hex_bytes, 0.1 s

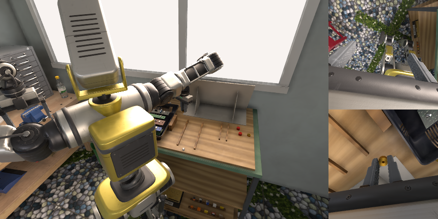R 97 683 1006, 0 100 1, -66 -1 75, 19. L -540 398 556, 0 100 0, 80 0 61, 110. Base. Camera 768, -3 56 83, 100 5 0

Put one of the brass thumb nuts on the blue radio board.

8E784F7A18078056AEDFF800800800800800800000800800800
